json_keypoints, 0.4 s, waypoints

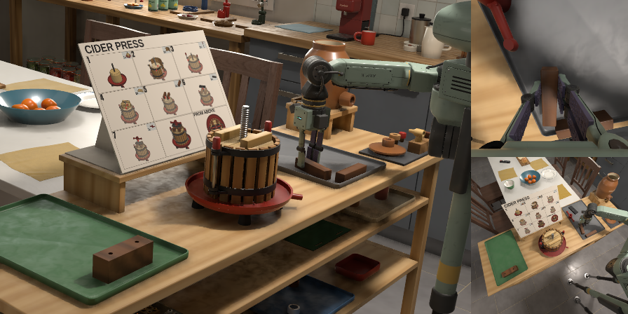R 661 -6 35, 0 0 -100, -11 -99 0, 27. Base. Camera -631 1433 657, 70 -64 -31, -65 -75 8
{"arm": {"points": [661.4, -6.0, 154.6, 663.9, 17.8, 34.7, 658.6, -29.0, 34.5]}, "base": [0.0, 0.0, 0.000]}

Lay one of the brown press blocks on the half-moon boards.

{"arm": {"points": [656.8, 17.8, 243.1, 657.8, 28.0, 123.1, 656.0, 7.8, 123.1]}, "base": [0.0, 0.2, 0.000]}
